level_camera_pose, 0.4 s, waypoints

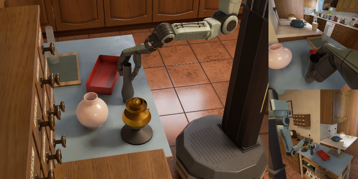R -47 988 1356, -25 90 -35, -81 0 59, 37, tips 20 25 149, 27 81 150, 5 81 150, -16 75 146. Base. Camera 1964, -1 62 78, 100 1 0
R488747589475590465419500559037t500500500i500500500m500500500r500500500 B500500500

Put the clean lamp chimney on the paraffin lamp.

R489745590475590465419500559064t500488500i500516500m500517500r500520500
